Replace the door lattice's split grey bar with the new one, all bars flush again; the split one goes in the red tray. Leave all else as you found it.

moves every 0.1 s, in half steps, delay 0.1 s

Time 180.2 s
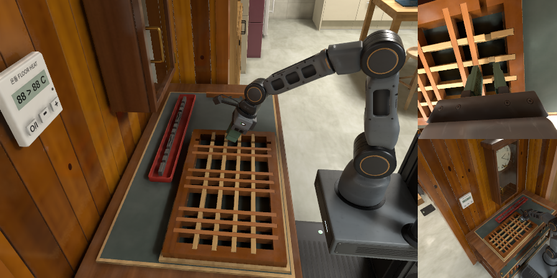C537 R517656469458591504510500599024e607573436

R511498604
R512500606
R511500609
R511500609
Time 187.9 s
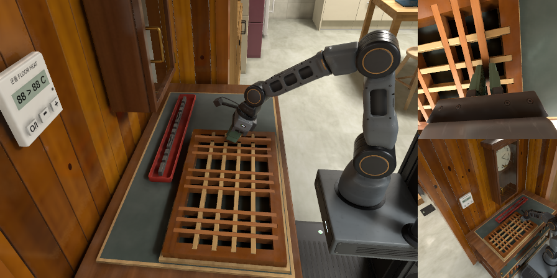C537 R517661469458591504510500599011e605574438

R498526501
R498528501
R498526501
R498524501
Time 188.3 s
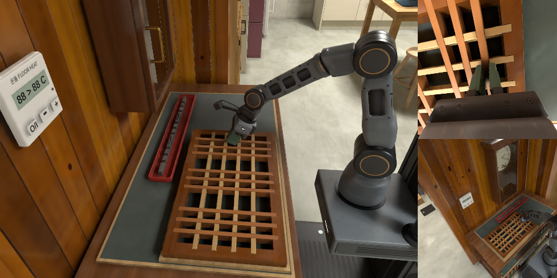C537 R517664469458591505510500599011e604574438

hold
hold
R498508501
R500500500500500500513
hold
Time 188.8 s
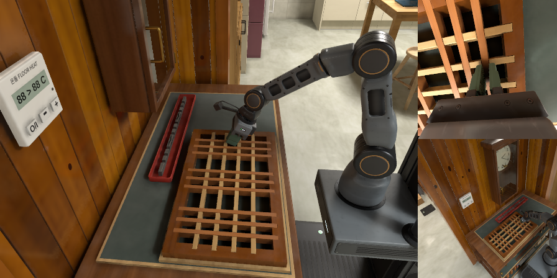C537 R517664469458591505510500599011e604574438

hold
hold
hold
hold
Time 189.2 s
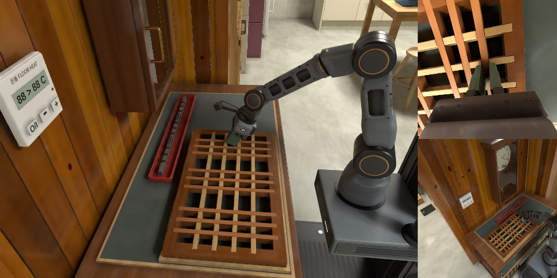C537 R517664469458591505510500599017e604574438

hold
hold
R500484500
R501466502500500500526
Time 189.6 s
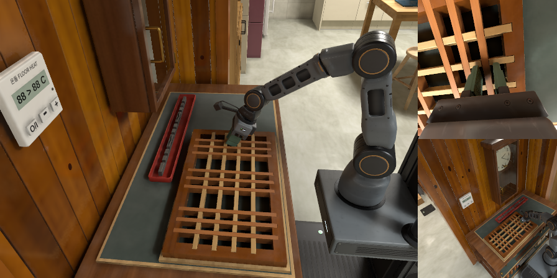C537 R517664469458591505510500599024e604574438

R505444515
R512432532
R520436555
R526448574
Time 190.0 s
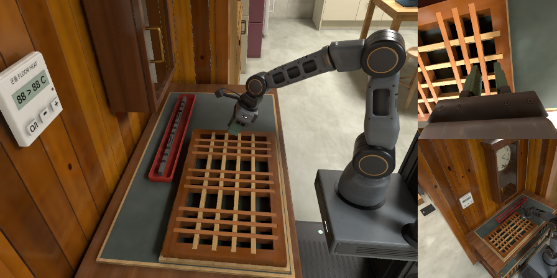C537 R518652473458591505510500599032e609573437

R527462582
R528472577
R521482558
R515488539
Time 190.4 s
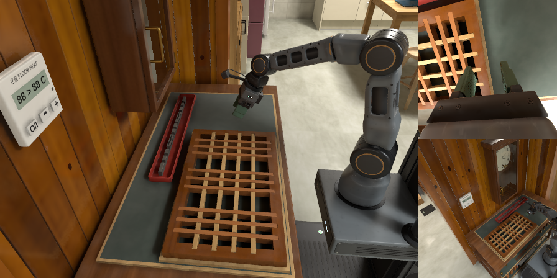C537 R524644490458591504510500599050e610573439

R505494517
hold
hold
R500500500
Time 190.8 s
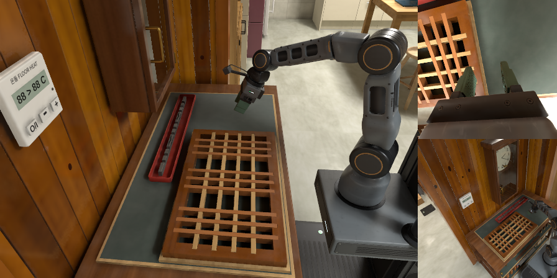C537 R525643493458591504510500599050e610573440

hold
hold
hold
hold
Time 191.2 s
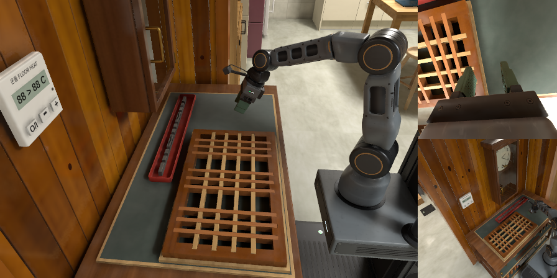C537 R526643493458591505510500599050e610573440

hold
hold
hold
hold
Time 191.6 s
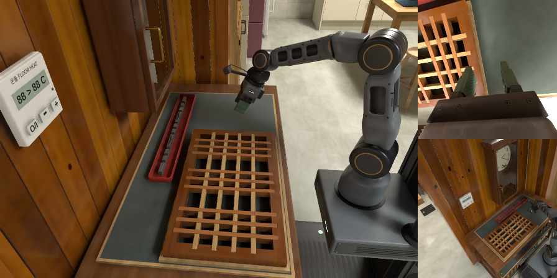C537 R526643493458591505510500599050e610573440

done
